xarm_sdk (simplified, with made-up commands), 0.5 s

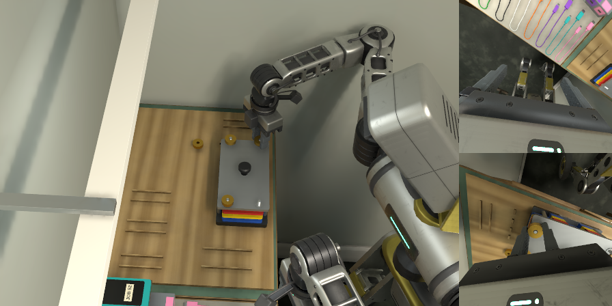R 206 -470 921, -1 0 -100, -21 98 1, 27. L 346 74 1076, 0 0 -100, 0 -100 0, 110. Base. Camera 655 486 2103, -23 -60 -76, -95 31 4
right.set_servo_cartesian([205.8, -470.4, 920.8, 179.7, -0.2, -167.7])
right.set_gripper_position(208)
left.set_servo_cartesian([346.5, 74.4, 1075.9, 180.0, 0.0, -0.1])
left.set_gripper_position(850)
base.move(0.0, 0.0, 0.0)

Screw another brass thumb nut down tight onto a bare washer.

right.set_servo_cartesian([206.7, -470.9, 920.8, 180.3, -0.3, -230.7])
right.set_gripper_position(0)
left.set_servo_cartesian([346.6, 74.6, 1075.8, 180.0, 0.0, 0.0])
